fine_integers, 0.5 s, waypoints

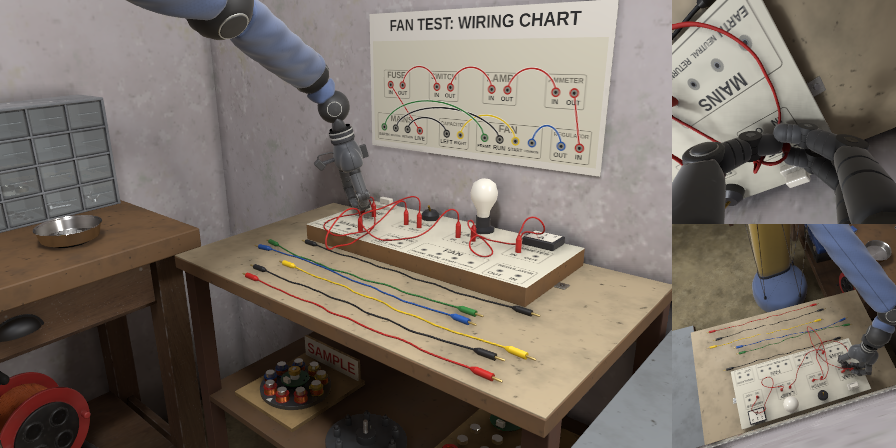R 1072 -86 58, 18 -16 -97, 67 74 0, 0, tips 0 -13 158, 15 -2 156, -15 9 160. Base. Camera -93 -909 496, 75 58 -32, 60 -80 -4
107168,-8578,5771,10535,27155,-1273,0,0,-1255,15818,1517,-212,15637,-1517,912,15963,0,0,0

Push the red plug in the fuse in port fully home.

107546,-8451,5545,10505,27152,-1221,2541,0,-2599,15949,1517,2122,16009,-1517,2347,16059,0,1,0
